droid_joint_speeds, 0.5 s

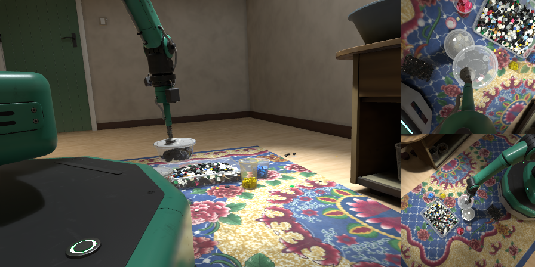R joints -16 46 3 86 1 40 120, 571 152 204, 10 3 -99, 97 -24 9, 0. Torso joints 38. Camera -2 -359 350, 81 57 -15, 57 -82 -7

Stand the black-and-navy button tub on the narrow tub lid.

[-0.21, 0.04, 0.02, -0.04, -0.01, -0.01, 0.00, 1.00, 0.000]
